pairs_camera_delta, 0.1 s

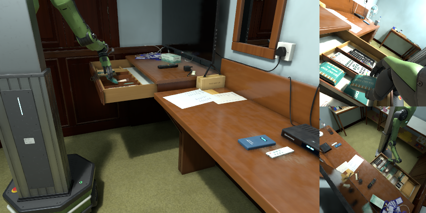R -360 -219 1627, 7 91 41, 35 37 -86, 44, tips 15 17 125, 23 73 125, 6 78 125, -10 43 56. Base. Camera 1226, 0 -92 -39

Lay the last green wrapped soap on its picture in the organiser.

position x=+0 y=+2 z=+1 rotation rx=+0.1 ry=+0.0 rz=+0.0 grip=-15 thumb thumb_x=+0 thumb_y=+19 thumb_z=-4 index index_x=-1 index_y=-5 index_z=-1 middle middle_x=+0 middle_y=-12 middle_z=-4 ring ring_x=+0 ring_y=+0 ring_z=+0
